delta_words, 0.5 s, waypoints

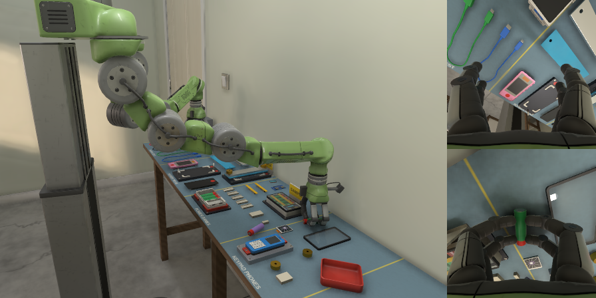R 300 575 947, 0 100 0, 10 0 -99, 12, tips 18 -15 130, 18 13 131, -18 13 131, -18 -15 131. L -138 451 1577, 0 100 0, 91 0 -41, 126, tips 18 74 147, 18 -74 147, -18 -74 147, -18 74 147. Base. Camera 580, 0 32 95, 100 0 0

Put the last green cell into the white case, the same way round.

R left 23 up 53 away 12 cw 10 close 12t500506497i500490495m500488494r500512493 L right 0 B500500500
